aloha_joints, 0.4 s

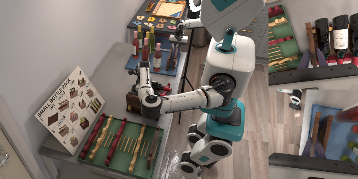R joints 63 85 -71 108 -94 83 -73, 377 -451 81, 0 0 -100, 99 11 0, 16. L joints 87 37 -92 106 87 -87 -113, 437 139 102, 0 0 -100, -3 -100 0, 28. Torso joints 364. Base. Camera 132 1050 1060, 28 -69 -67, -93 -36 -1
[1.522, 0.644, -1.601, 1.842, 1.516, -1.523, -1.972, 0.22, 1.107, 1.484, -1.238, 1.884, -1.649, 1.457, -1.281, 0.12, 0.364, 0.000, 0.000, 0.000]

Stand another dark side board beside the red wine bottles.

[1.522, 0.644, -1.601, 1.842, 1.516, -1.523, -1.972, 0.22, 1.116, 1.485, -1.228, 1.886, -1.642, 1.474, -1.281, 0.00, 0.364, 0.000, 0.000, 0.000]
